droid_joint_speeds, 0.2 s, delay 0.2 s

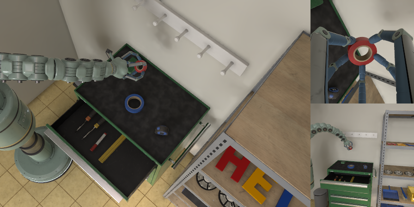R joints -23 14 20 17 15 8 8, 755 146 1269, 65 41 -64, 70 -65 29, 53, tips 0 -32 191, 30 -10 191, 19 26 190, -21 28 192, -32 -10 191. Torso joints 337. Camera 697 -581 2495, 9 39 -92, 99 -8 7

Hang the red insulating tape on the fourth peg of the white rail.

[-0.50, -0.14, 0.51, -0.09, 0.11, -0.05, -0.58, 0.79, 0.000, 0.000, 0.000, 0.000, 0.000, 0.005, 0.000, 0.000, 0.005, 0.000, 0.000, 0.005, 0.000, 0.000, 0.000, 0.000]
